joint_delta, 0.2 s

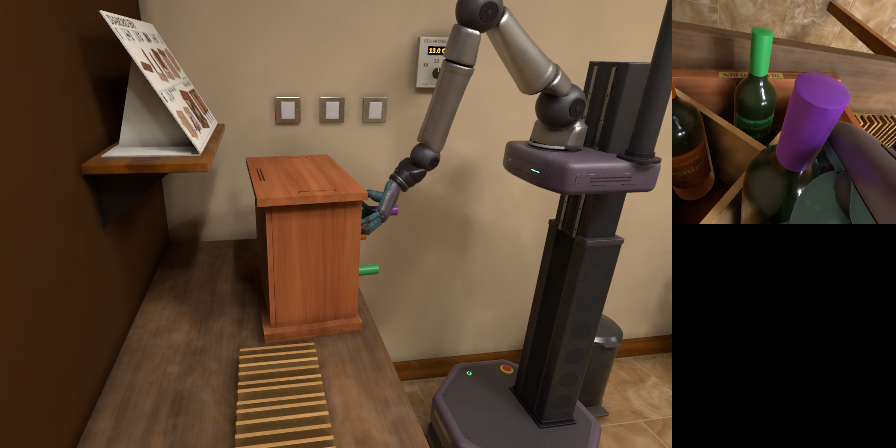R joints -10 53 -14 117 -18 -39 -121, 588 -29 241, 93 -28 -21, -4 51 -86, 67, tips 15 7 125, 22 89 125, 4 89 125, -12 84 122, -27 87 110. Torso joints 845. Base. Camera 819 1027 631, -16 -92 -37, -99 17 2

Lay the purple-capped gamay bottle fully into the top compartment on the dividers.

R598481562497372492596486t504548488i499471496m501483497r500493499l500497501 B500500500
